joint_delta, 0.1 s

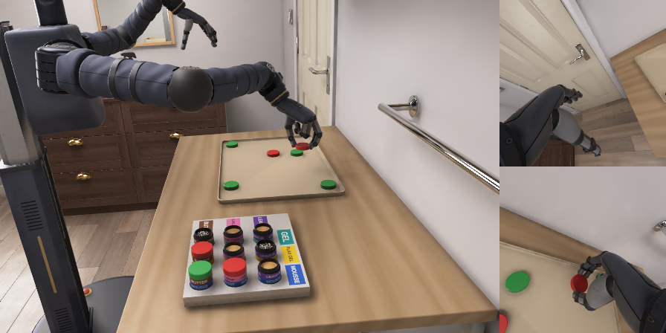R joints 81 42 -88 87 -134 81 -94, 651 -279 81, 0 0 -100, 81 -59 0, 33, tips 15 24 124, 24 72 125, 6 72 125, -10 41 58, -21 41 52. L joints 91 61 -56 117 76 -98 50, 495 270 319, 0 0 -100, -100 0 0, 96, tips 15 12 123, 21 -106 124, 4 -106 125, -13 -107 122, -28 -104 102. Torso joints 680. Base. Camera 183 -1261 467, 28 88 -38, 95 -32 -6

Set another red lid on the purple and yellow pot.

R503577505565508513505485t501513497i499492498m500493498r500500500l500500500 L500500500500500500500500 B500500500
